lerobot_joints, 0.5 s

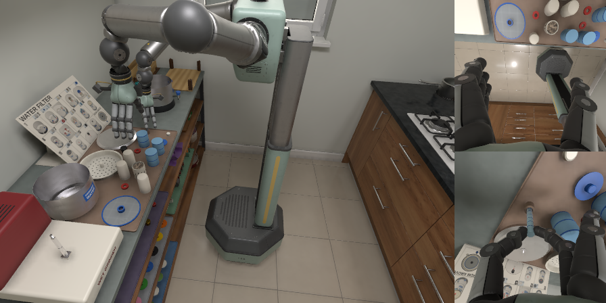R joints 83 8 -116 70 -53 -2 24, 595 -6 943, 13 11 -98, -64 76 0, 6, tips 0 -12 144, 23 87 141, 0 12 146, -23 90 139. L joints 148 63 -146 118 -79 20 -136, 435 401 1221, 0 0 -100, 0 -100 0, 126, tips 0 76 145, 23 -74 147, 0 -74 147, -23 -74 147. Torso joints 922. Base. Camera 48 1078 1723, 7 -75 -66, -99 -12 3
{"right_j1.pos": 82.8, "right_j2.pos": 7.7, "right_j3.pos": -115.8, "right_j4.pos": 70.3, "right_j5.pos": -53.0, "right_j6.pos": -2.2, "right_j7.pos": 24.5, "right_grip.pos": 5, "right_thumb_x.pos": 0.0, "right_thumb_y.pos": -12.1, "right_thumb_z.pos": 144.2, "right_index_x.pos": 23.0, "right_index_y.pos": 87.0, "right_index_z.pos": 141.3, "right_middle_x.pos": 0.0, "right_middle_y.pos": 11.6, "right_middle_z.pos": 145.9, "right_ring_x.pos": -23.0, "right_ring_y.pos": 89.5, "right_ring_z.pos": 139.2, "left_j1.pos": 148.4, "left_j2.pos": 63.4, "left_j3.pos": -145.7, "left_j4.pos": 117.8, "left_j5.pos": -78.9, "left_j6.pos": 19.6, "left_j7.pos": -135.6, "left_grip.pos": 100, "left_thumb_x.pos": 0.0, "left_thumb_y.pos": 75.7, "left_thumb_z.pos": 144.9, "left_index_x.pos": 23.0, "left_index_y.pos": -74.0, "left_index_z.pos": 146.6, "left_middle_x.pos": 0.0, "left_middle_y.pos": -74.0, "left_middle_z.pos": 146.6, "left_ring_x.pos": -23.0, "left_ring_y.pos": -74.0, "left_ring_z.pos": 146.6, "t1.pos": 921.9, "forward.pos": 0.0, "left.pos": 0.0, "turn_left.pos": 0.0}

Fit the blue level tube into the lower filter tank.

{"right_j1.pos": 89.0, "right_j2.pos": 12.3, "right_j3.pos": -114.9, "right_j4.pos": 78.8, "right_j5.pos": -55.7, "right_j6.pos": -1.2, "right_j7.pos": 26.7, "right_grip.pos": 0, "right_thumb_x.pos": 0.0, "right_thumb_y.pos": 2.6, "right_thumb_z.pos": 137.5, "right_index_x.pos": 23.0, "right_index_y.pos": 88.2, "right_index_z.pos": 140.3, "right_middle_x.pos": 0.0, "right_middle_y.pos": -11.4, "right_middle_z.pos": 134.9, "right_ring_x.pos": -23.0, "right_ring_y.pos": 80.3, "right_ring_z.pos": 144.3, "left_j1.pos": 148.7, "left_j2.pos": 63.3, "left_j3.pos": -145.6, "left_j4.pos": 117.8, "left_j5.pos": -79.1, "left_j6.pos": 19.8, "left_j7.pos": -135.6, "left_grip.pos": 100, "left_thumb_x.pos": 0.0, "left_thumb_y.pos": 75.7, "left_thumb_z.pos": 144.9, "left_index_x.pos": 23.0, "left_index_y.pos": -74.0, "left_index_z.pos": 146.6, "left_middle_x.pos": 0.0, "left_middle_y.pos": -74.0, "left_middle_z.pos": 146.6, "left_ring_x.pos": -23.0, "left_ring_y.pos": -74.0, "left_ring_z.pos": 146.6, "t1.pos": 919.9, "forward.pos": 0.0, "left.pos": 0.0, "turn_left.pos": 0.0}
